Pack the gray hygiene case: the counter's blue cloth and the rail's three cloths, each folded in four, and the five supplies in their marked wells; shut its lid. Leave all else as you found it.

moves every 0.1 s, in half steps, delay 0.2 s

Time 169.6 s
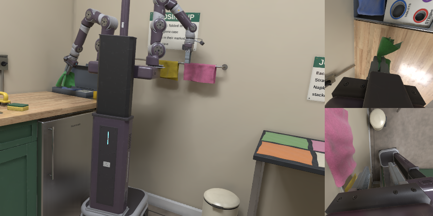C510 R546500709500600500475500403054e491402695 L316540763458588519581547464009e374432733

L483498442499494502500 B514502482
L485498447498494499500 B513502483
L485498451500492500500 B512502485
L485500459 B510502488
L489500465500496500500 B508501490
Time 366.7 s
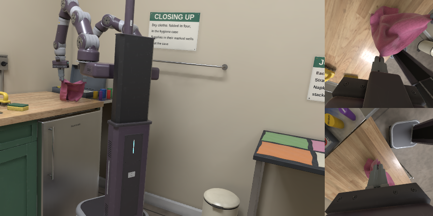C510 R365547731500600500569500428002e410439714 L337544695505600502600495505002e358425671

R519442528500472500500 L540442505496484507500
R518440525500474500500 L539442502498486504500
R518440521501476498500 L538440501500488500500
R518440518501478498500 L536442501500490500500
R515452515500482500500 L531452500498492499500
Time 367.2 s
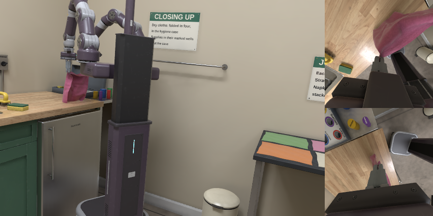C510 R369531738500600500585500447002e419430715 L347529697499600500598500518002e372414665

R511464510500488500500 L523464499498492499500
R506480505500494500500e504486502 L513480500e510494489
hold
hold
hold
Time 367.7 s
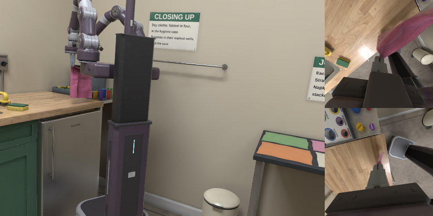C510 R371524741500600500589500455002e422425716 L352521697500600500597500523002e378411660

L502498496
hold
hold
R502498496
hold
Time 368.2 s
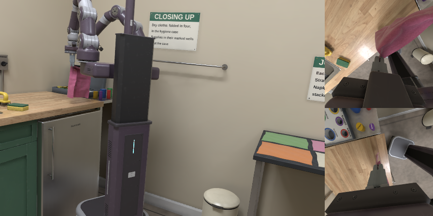C510 R371524741500600500589500455002e422425716 L351521697500600500597500523002e378410660

hold
L503498499
hold
hold
hold
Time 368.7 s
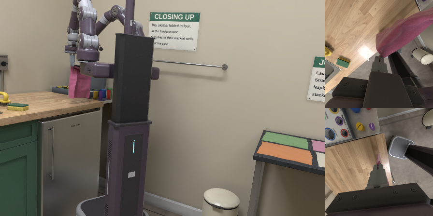C510 R371524741500600500589500455002e422425715 L351521697500600500597500523002e378410660

hold
hold
hold
hold
hold
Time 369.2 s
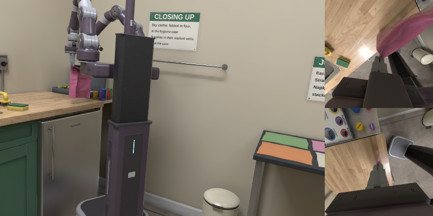C510 R371524741500600500589500455002e422425715 L351521697500600500597500523002e378410660

hold
hold
hold
hold
hold
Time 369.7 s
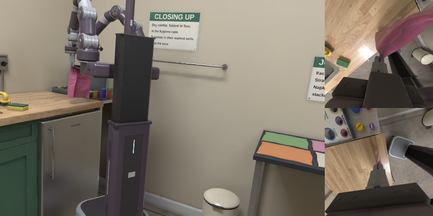C510 R371524741500600500589500455002e422425715 L351521697500600500597500523002e378410660

hold
hold
hold
hold
hold
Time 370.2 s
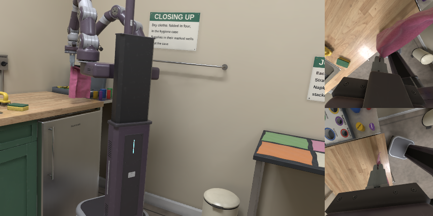C510 R371524741500600500589500455002e422425715 L351521697500600500597500523002e378410660

hold
hold
hold
hold
hold
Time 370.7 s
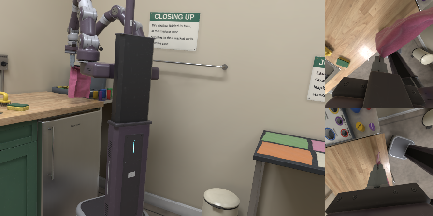C510 R371524741500600500589500455002e422425715 L351521697500600500597500523002e378410660

hold
hold
hold
hold
hold
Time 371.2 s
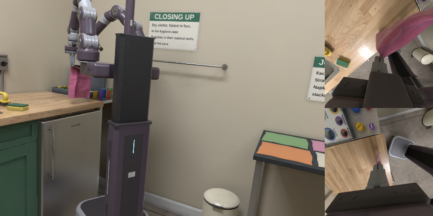C510 R371524741500600500589500455002e422425715 L351521697500600500597500523002e378410660

hold
hold
hold
hold
hold
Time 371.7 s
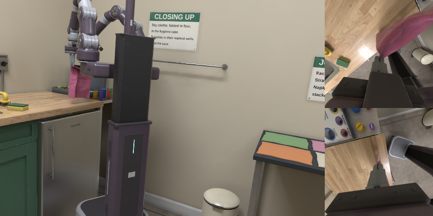C510 R371524741500600500589500455002e422425715 L351521697500600500597500523002e378410660

L503498499500506500500
L501498498500516500500
L501500498500526500500
L501500498500532500500
L500498500500536500500
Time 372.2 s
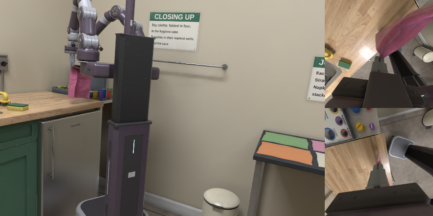C510 R371524741500600500589500455002e422425715 L351521697500600500599500513002e377411660

L500498500502536501500
L501500498502536501500
L501500498500536500500
L501498498500536500500
L501498498500536500500
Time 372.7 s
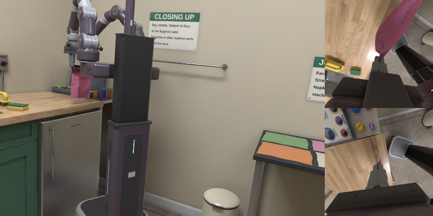C510 R371524740500600500589500455002e422425715 L351521697500600500598500480002e377411660

L501498498500536500500
L501500498500538500500
L501500498500538500500
L500498500500536500500
L500498500499536502500
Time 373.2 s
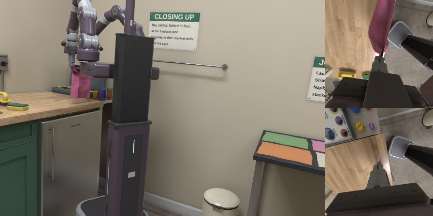C510 R371524740500600500589500455002e422425715 L350522696500600500586500449002e377411661

L501498498501536503500
L501500498502536501500
L501498498500536500500
L501498498498536499500
L501498498500536500500
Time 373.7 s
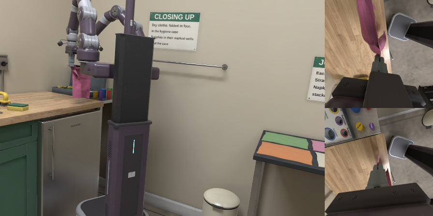C510 R371524740500600500589500455002e422425715 L350522697500600500565500424002e377411661

L500500500500530500500
L501500498500520500500
L501498498500510500500
hold
hold
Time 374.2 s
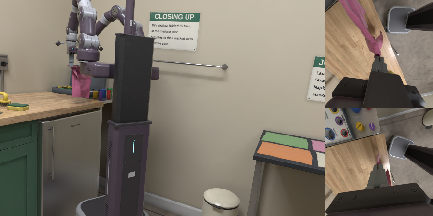C510 R371524741500600500589500455002e422425715 L349522696500600500547500412002e376411661

hold
hold
hold
L503498499500502500500
hold
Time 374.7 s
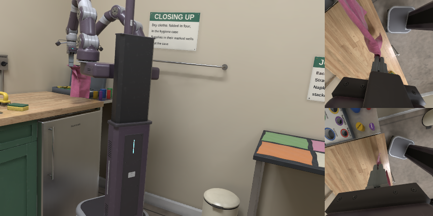C510 R371524740500600500589500455002e422425715 L349522696500600500547500412002e376411661

hold
hold
hold
hold
hold
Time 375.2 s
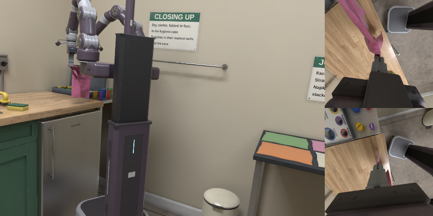C510 R371524740500600500589500455002e422425715 L349522696500600500546500411002e376411661

hold
hold
hold
hold
hold
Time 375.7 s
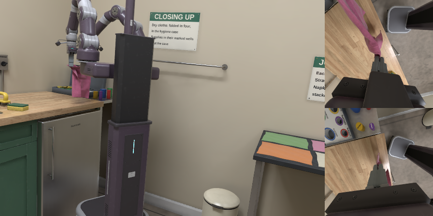C510 R371524740500600500589500455002e422425715 L349522696500600500546500411002e376411661

hold
hold
hold
hold
hold
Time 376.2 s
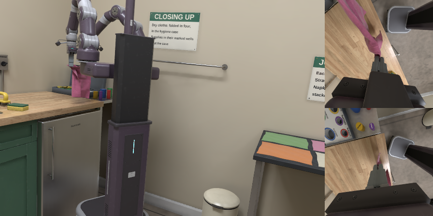C510 R371524740500600500589500455002e422425715 L349522696500600500546500411002e376411661

hold
hold
hold
hold
hold
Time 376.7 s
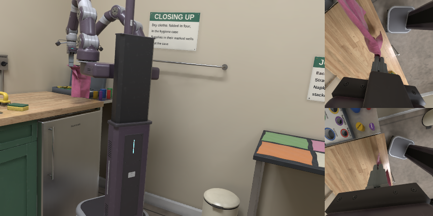C510 R371524740500600500589500455002e422425715 L349522696500600500546500411002e376411661

L503500499500492500500
L503500499500482500500
L503498499500472500500
L503496499499466502500
L505498498499462502500
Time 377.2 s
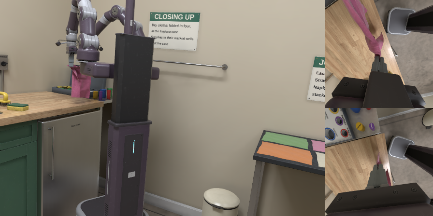C510 R371524741500600500589500455002e422425715 L349522697500600500556500417002e376411661

L505498498500462500500
L505498498500462500500
L503498499500460500500
L504498500500460500500
L504498500500462500500
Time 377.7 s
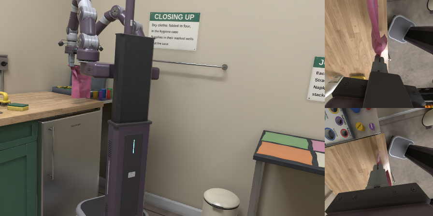C510 R371524740500600500589500455002e422425715 L350522697500600500581500441002e377411661

L505498498500462500500
L505498498500462500500
L505498498499460502500
L505498498499460502500
L504498500500462500500
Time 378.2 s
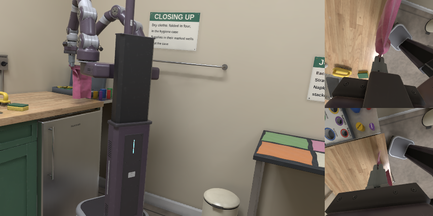C510 R371524740500600500589500455002e422425715 L350522697500600500596500473002e377411661

L504498500500462500500
L505498498500460500500
L505498498500460500500
L505498498502462501500
L504498500502462501500
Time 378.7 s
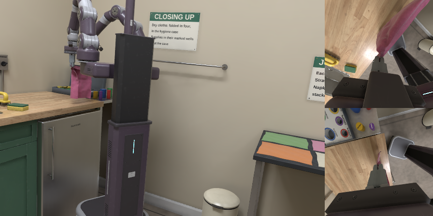C510 R371524741500600500589500455002e422425715 L351522697500600500600500508002e377411661

L504498500500462500500
L505498498500462500500
L505498498500460500500
L507498499500460500500
L507496499500462500500
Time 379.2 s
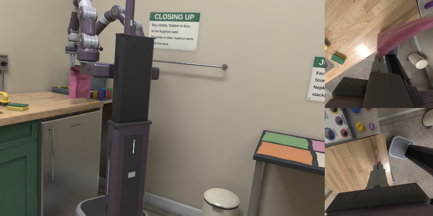C510 R371524741500600500589500455002e422425715 L352522697500600500591500542002e378411660

L507496499500462500500
L507498499500462500500
L507498499500460500500
L505498498500460500500
L505498498500462500500
